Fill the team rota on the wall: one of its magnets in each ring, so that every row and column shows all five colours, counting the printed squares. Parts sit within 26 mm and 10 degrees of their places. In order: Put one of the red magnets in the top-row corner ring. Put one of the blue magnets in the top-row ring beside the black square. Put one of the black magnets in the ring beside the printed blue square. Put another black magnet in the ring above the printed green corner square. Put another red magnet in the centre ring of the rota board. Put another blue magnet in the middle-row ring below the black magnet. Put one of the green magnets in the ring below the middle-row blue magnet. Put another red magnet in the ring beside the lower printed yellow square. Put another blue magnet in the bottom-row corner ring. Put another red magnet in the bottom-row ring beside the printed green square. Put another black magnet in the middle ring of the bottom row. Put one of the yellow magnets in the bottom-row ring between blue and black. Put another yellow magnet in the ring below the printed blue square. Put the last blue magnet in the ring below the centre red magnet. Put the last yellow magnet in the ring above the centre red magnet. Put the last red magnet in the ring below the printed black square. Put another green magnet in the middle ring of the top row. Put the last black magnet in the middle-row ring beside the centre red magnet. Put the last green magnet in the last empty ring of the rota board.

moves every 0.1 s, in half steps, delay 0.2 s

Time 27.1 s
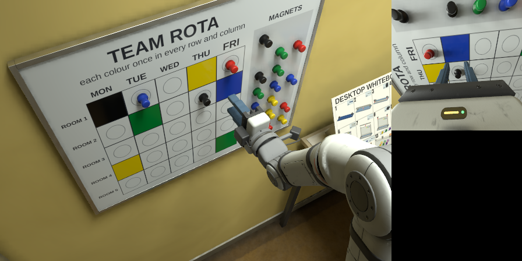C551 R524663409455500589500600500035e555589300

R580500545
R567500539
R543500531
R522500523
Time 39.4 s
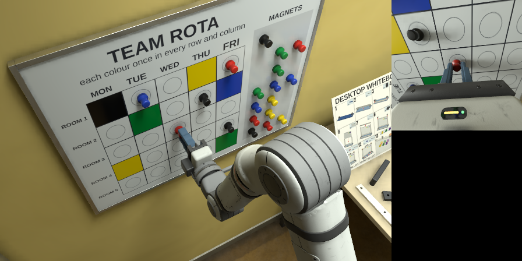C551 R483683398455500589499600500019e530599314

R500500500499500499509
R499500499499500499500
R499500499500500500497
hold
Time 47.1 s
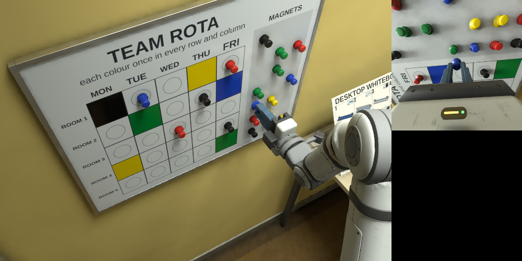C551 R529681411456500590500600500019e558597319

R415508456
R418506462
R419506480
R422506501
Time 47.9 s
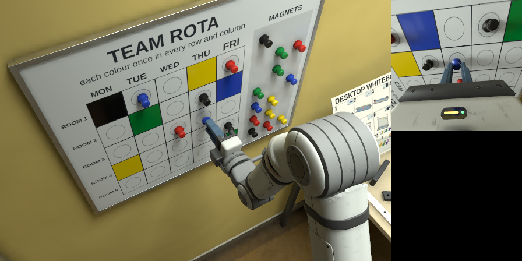C551 R501683406455500590500600500020e541598318

R497500506
hold
hold
R498498504500500500510
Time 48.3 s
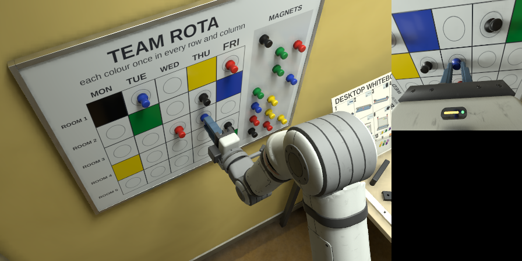C551 R501683407455500589500600500020e540598318

R497498506500500500514
R497500508
R498500504500500500513
R500498503
R499498501
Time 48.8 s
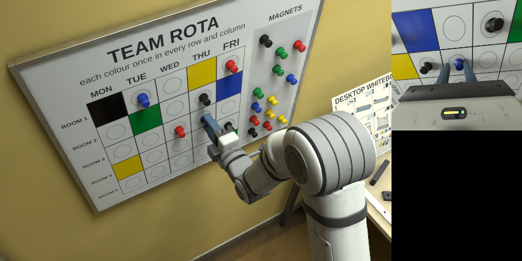C551 R500683408455500589500600500038e540599319

hold
hold
hold
hold
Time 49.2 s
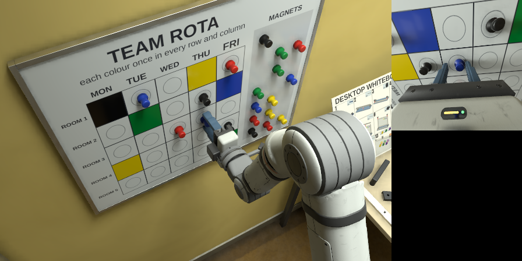C551 R500683409455500589500600500042e540599319

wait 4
R516506479
R534510463
R556502472
R575494496500500500493
R587490523
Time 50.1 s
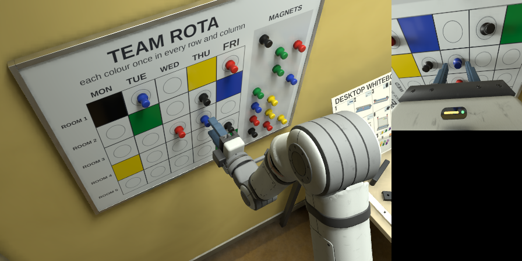C551 R509684403455500589500600500042e543598318

R589484543
R590482550
R590482550
R583486545
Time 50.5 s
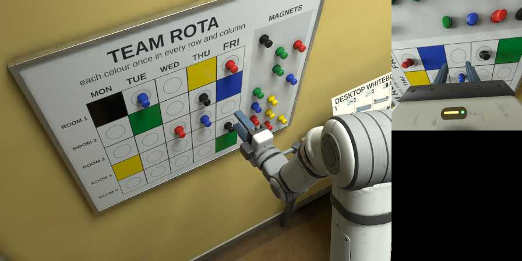C551 R529681412455500589500600500042e555597319

R569488539
R543492531
R519496523
R507498513
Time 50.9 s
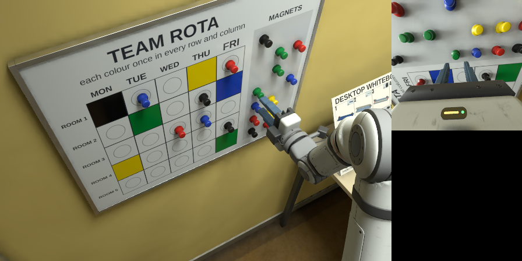C551 R541678419455501589500600500035e563598320

R501500504
hold
hold
hold
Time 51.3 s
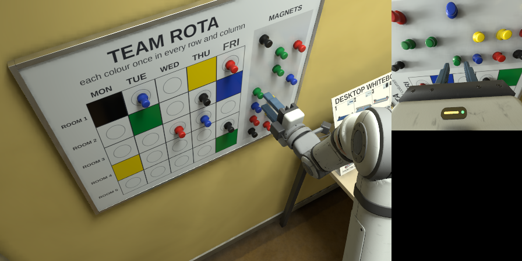C551 R542678421455500590500600500035e564598321

R491500517
R482500530
R483500526
R492498512500500500465
R498498504
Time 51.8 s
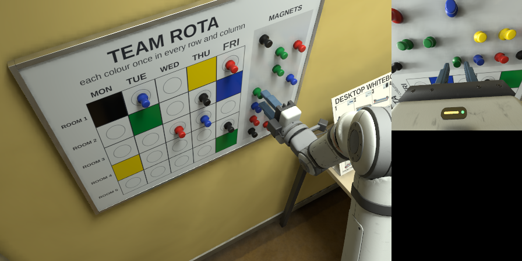C551 R539678426455500590500600500035e562600323

hold
hold
R500500500
hold
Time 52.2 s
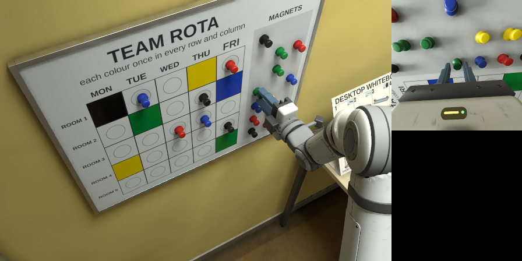C551 R539678427455501590500600499020e562600324

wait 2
R500498497
R506498486
R512498472
R517502457
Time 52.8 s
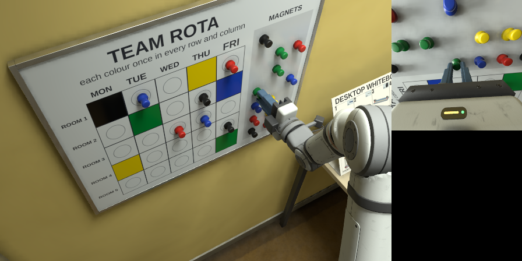C551 R539678427455501590500600499019e562599323

R514504454
R510504469
R503500489
hold
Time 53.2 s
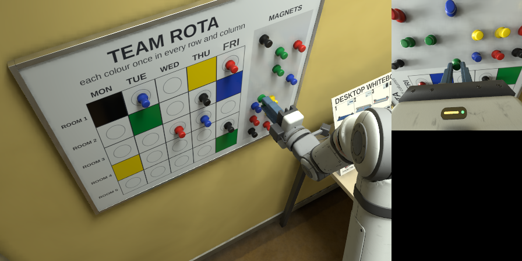C551 R542679418456501590500600500019e564597320

hold
R479512489501500501509
R458526479
R437540471500500500500
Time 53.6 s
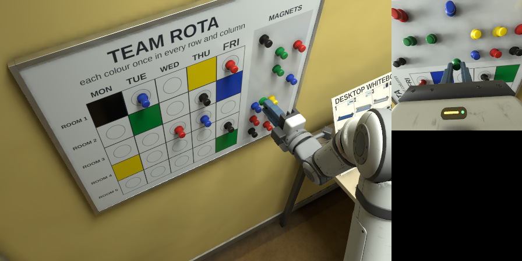C551 R541680416455500589500600500019e563598321

R425548463
R419550460
R418552459500500500509
R419552460
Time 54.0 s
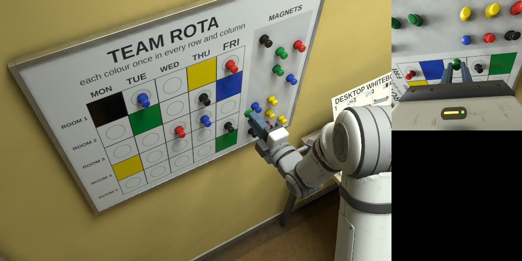C551 R525690409456500590500600500019e554602327

R422548466
R424542483
R432534503
R454520518
